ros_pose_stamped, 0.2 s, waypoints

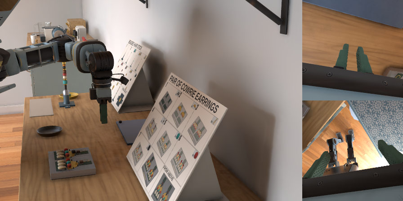R 289 -198 252, 0 0 -100, 0 -100 0, 110. L 440 353 65, 0 -1 -100, 47 -88 1, 20. Base. Camera 983 -1059 530, -24 94 -26, 97 25 -2
right_pose: {position: {x: 0.2893, y: -0.1982, z: 0.2522}, orientation: {x: -1.000, y: 0.000, z: 0.000, w: 0.000}}
right_gripper: {position: 0.1100}
left_pose: {position: {x: 0.4398, y: 0.3530, z: 0.0652}, orientation: {x: 0.971, y: 0.240, z: -0.001, w: 0.004}}
left_gripper: {position: 0.0196}
base: {forward: 0.0000, left: 0.0000, turn_left: 0.000}

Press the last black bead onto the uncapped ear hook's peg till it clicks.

right_pose: {position: {x: 0.2895, y: -0.1983, z: 0.2519}, orientation: {x: -1.000, y: 0.000, z: 0.000, w: 0.000}}
left_pose: {position: {x: 0.4449, y: 0.4117, z: 0.0612}, orientation: {x: 0.972, y: 0.236, z: 0.001, w: 0.000}}
